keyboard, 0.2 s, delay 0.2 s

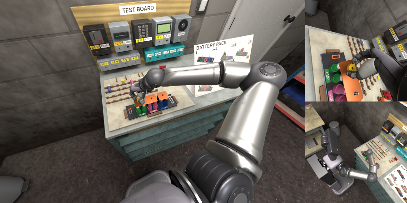R -76 435 355, 0 100 0, -81 0 58, 30, tips 12 16 105, 20 59 105, 6 59 105, -8 34 55. Base. Head -25 52. Camera 1386, 0 79 61, 100 0 0

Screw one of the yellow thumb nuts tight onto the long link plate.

> a6 w8 x11 thumb 0 3 -1
